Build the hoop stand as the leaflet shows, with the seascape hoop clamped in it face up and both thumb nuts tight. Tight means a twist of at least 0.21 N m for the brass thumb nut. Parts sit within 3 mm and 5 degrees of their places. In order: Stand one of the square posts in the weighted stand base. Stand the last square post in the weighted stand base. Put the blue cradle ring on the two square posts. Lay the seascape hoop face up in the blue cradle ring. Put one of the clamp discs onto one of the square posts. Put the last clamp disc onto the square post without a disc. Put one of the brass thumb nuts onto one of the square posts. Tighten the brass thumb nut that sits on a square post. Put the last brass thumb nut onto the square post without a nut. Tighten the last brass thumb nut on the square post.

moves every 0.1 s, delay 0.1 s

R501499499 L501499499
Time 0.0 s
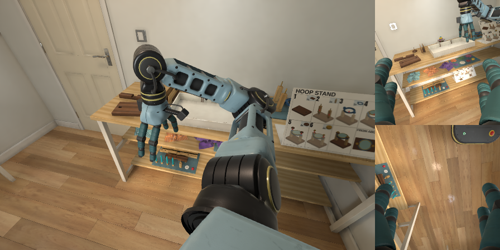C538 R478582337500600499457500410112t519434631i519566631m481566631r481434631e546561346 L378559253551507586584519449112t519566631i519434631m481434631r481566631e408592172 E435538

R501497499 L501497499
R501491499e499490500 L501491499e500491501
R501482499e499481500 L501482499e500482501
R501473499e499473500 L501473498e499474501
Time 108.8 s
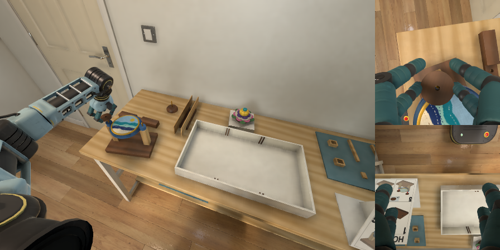C546 R604579257499600500406500535112t519434631i519566631m481566631r481434631e619557190 L402622385464591521550500587030t519523631i519477631m481473632r481527632e396570302 E520546

L500505499
L500506499
L500506499
L500499499
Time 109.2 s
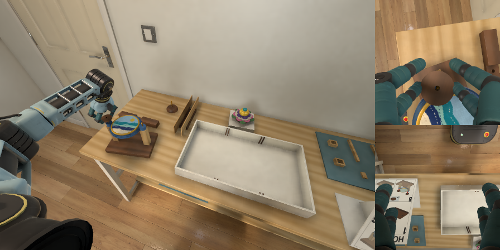C546 R604579257499600500406500535112t519434631i519566631m481566631r481434631e619557190 L402624385464591521549500587030t519523631i519477631m481473632r481527632e396571302 E520546

hold
hold
hold
hold
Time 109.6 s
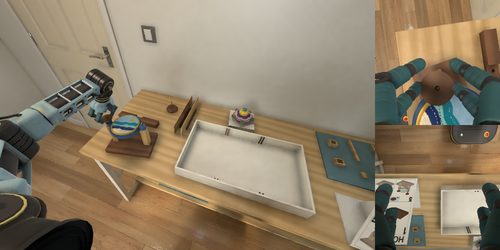C546 R604579257499600500406500535112t519434631i519566631m481566631r481434631e619557190 L402624385464591521549500587030t519523631i519477631m481473632r481527632e396571302 E520546

hold
hold
hold
hold
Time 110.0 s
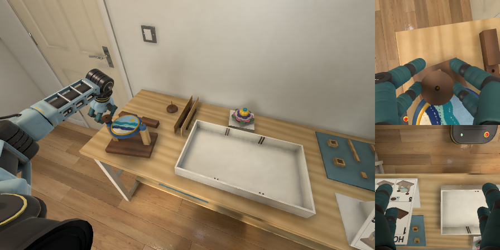C546 R604579257499600500406500535112t519434631i519566631m481566631r481434631e619557190 L402624385464591521550500587030t519523631i519477631m481473632r481527632e396571302 E520546

hold
L501499499
hold
L502499499
L501500499
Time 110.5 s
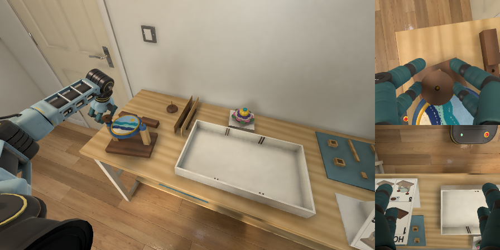C546 R604579257499600500406500535112t519434631i519566631m481566631r481434631e619557190 L402624385464591521550500587030t519523631i519477631m481473632r481527632e396571302 E520546

L501502498
L500505498
L500506499
L499506499
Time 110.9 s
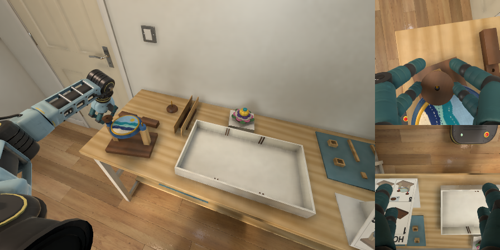C546 R604579257499600500406500535112t519434631i519566631m481566631r481434631e619557190 L403624385464591521550500587030t519523631i519477631m481473632r481527632e396571302 E520546

L500506499
L500505499
L500505499
L499506499
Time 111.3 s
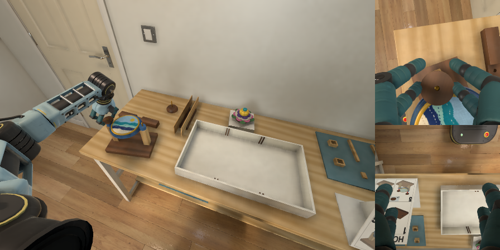C546 R604579257499600500406500535112t519434631i519566631m481566631r481434631e619557190 L403627385464591521550500587030t519523631i519477631m481473632r481527632e397572302 E520546

L499506499
hold
L500502499
hold
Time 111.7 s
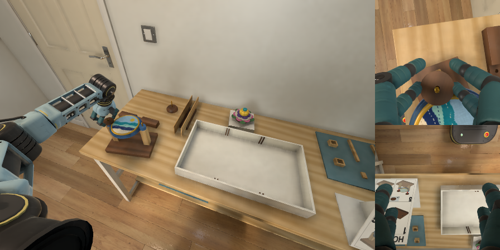C546 R604579257499600500406500535112t519434631i519566631m481566631r481434631e619557190 L403629385464591521549500587030t519523631i519477631m481473632r481527632e397572302 E520546

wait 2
Lt500505500i500496500m500538482r500463482
Lt500516500i500484500m500527489r500473489
Lt500515500m500525489r500475489
Lm500523490r500477490
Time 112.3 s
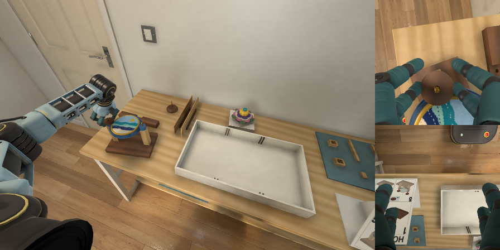C546 R604579257499600500406500535112t519434631i519566631m481566631r481434631e619557190 L403629385464591521550500587041t519529631i519472631m481473632r481527631e397573302 E520546

Lm500521492r500479492
Lm500519493r500481493
Lm500517494r500483494
Lm500516495r500485495
Lm500514496r500488496
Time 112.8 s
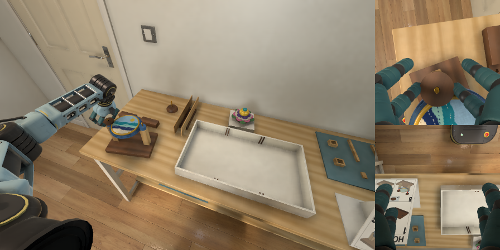C546 R604579257499600500406500535112t519434631i519566631m481566631r481434631e619557190 L403629385464591521550500587061t519539631i519461631m481472630r481528630e397573302 E520546

Lm500512497r500490497
Lm500510497r500491498
Lm500507498r500493499
Lm500505499r500495499
Lm500503499r500497500
Lm500501500r500499500
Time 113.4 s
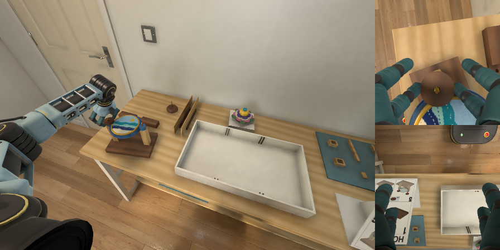C546 R604579257499600500406500535112t519434631i519566631m481566631r481434631e619557190 L403629385464591521550500587061t519539631i519461631m481472630r481528630e397573302 E520546

Lm500499500r500501500
Lm500498501r500502501
Lm500496501r500504501
Lm500494501r500506501
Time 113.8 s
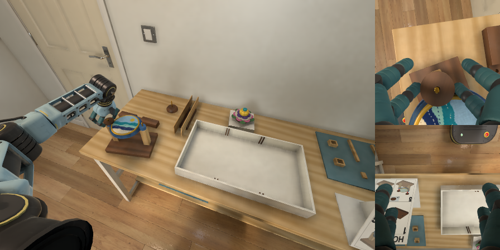C546 R604579257499600500406500535112t519434631i519566631m481566631r481434631e619557190 L403629385464591521550500587061t519539631i519461631m481470630r481531630e397573302 E520546

Lm500493501r500507500
Lm500494500r500506500
Lm500496500
L500498498
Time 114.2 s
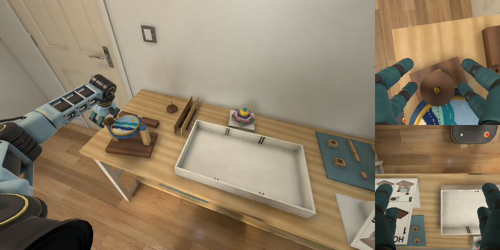C546 R604579257499600500406500535112t519434631i519566631m481566631r481434631e619557190 L403629385464591521550500587061t519539631i519461631m481463631r481537631e397573302 E520546

L501488498
L504476498501501499500t500501500i500499500m500498500r500502500
L521471495502509496500
L543475491503520492500t500502500i500498500m500498500
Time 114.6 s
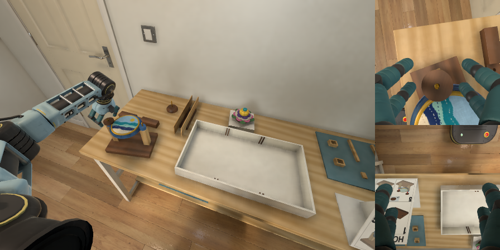C546 R604579257499600500406500535112t519434631i519566631m481566631r481434631e619557190 L403625385464591521550499586062t519539631i519461631m481461631r481539631e397572301 E520546

L563483487503529490500t500501500
L574490485503534490500t500501500r500501500
L579495484501535492500
L581499485499535495500
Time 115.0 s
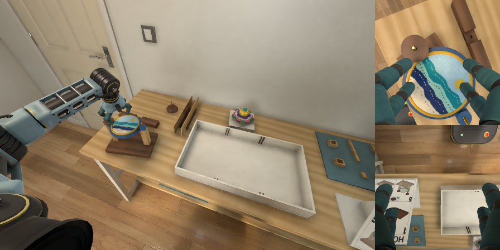C546 R604579257499600500406500535112t519434631i519566631m481566631r481434631e619557190 L423619382481592533574491567064t519540631i519460631m481460631r481540631e393569299 E520546

L582503485496534498500
L582506486493534501500
L579507486491533503500
L575507487490531504500
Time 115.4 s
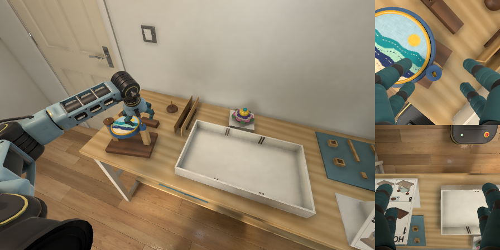C546 R604579257500600500406500535112t519434631i519566631m481566631r481434631e619557190 L450620377496594533594492535065t519540631i519460631m481460631r481540631e398573303 E520546

L562506489491525504500
L547505491493519503500
L529503494496512502500
hold
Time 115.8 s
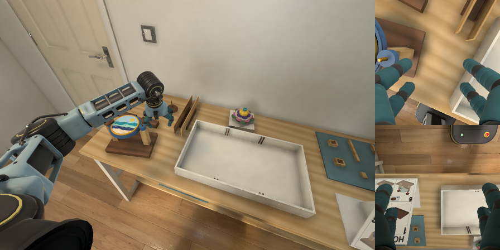C546 R603579257499600500406500535112t519434631i519566631m481566631r481434631e618557190 L470623373499597524600499508065t519541631i519460631m481460631r481540631e411577310 E520546

hold
hold
hold
hold
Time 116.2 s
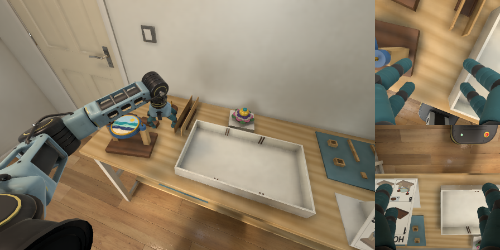C546 R604579257499600500406500535112t519434631i519566631m481566631r481434631e618557190 L472623373499597523600500504065t519541631i519460631m481460631r481540631e414578312 E520546

B501499498
B506496492
L500499499 B514491482
B522485470
B530478459
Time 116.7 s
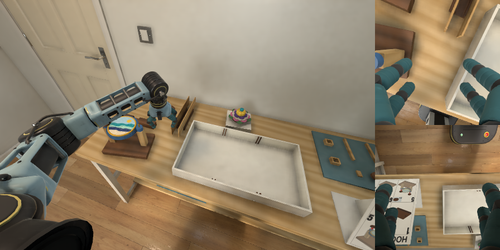C546 R604578258500600500406500535112t519434631i519566631m481566631r481434631e620557191 L473623373500597523600499504065t519541631i519460631m481460631r481540631e415578313 E520546

B537473450
B543469441
B547465434
B551461428
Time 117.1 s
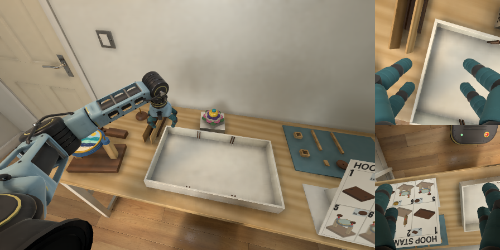C546 R604579257500600500406500535112t519434631i519566631m481566631r481434631e621557189 L473623373499597523600500505065t519541631i519460631m481460631r481540631e419578315 E520546

B553458425
B555457422
B556457421
B555458422
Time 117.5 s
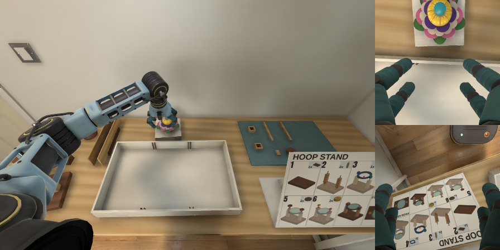C546 R604578257500600500406500535112t519434631i519566631m481566631r481434631e619557190 L472623373499597523600500505065t519541631i519460631m481460631r481540631e414578311 E520546

B553459425
B550462430
B546465436
B541470443
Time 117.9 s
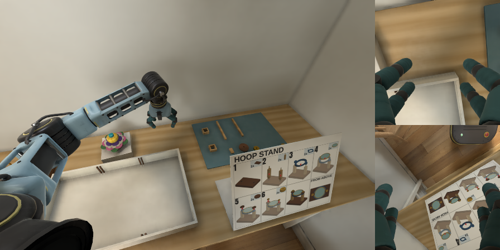C546 R603579257499600500406500535112t519434631i519566631m481566631r481434631e618558189 L472623372499597523600500505065t519541631i519460631m481460631r481540631e413578311 E520546

B535474451
B528480461
B520486472
B512492483
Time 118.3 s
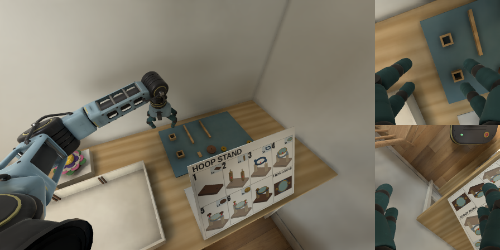C546 R603579257499600500406499535112t519434631i519566631m481566631r481434631e617558189 L472623372499597523600500505065t519541631i519460631m481460631r481540631e412578311 E520546

hold
hold
hold
hold
